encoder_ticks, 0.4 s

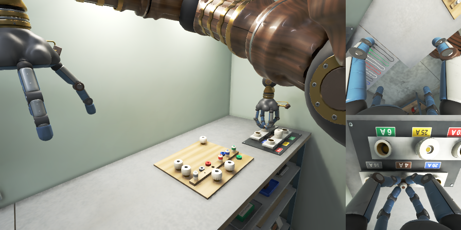R joints 87 91 -107 98 89 -73 -35, 542 -656 65, -1 0 -100, 70 71 -1, 26, tips 0 -23 178, 23 -1 178, 0 23 177, -23 -1 177. L joints -31 109 78 108 -111 -95 10, 578 453 391, 0 0 -100, 0 -100 0, 195, tips 0 110 179, 110 0 179, 0 -110 179, -110 0 179. Torso joints 316. Base. Camera 95 468 501, 74 -61 -30, -65 -76 -5
3037,3088,831,3159,3061,1215,1651,26,0,-23,178,23,-1,178,0,23,177,-23,-1,177,1696,3283,2937,3275,782,966,2164,195,0,110,179,110,0,179,0,-110,179,-110,0,179,316,0,0,2048

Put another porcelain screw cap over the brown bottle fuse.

3037,3088,831,3159,3061,1215,1651,33,0,-26,178,26,0,179,0,27,179,-25,-1,178,1696,3283,2937,3275,782,966,2164,195,0,110,179,110,0,179,0,-110,179,-110,0,179,316,0,0,2048
